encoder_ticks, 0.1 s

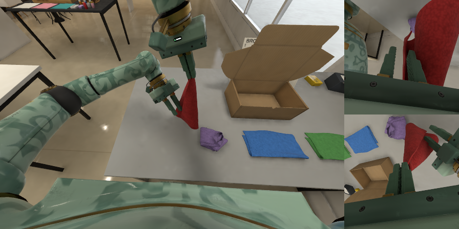R joints 131 2 -111 85 -99 122 -142, 424 -37 364, -4 -37 -93, 13 92 -37, 3. L joints 72 23 -73 84 144 -98 -47, 415 -3 187, -49 -56 -67, 75 -66 0, 22. Torso joints 353. Base. Head 3 56. Camera 132 3 577, 56 3 -83, 5 -100 0
3539,2069,789,3010,922,3441,432,3,2865,2312,1219,2999,3681,936,1510,22,353,0,0,2048,2082,2687

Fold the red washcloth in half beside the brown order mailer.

3539,2068,788,3009,921,3442,431,0,2848,2329,1224,3039,3640,985,1534,25,353,0,0,2048,2082,2686
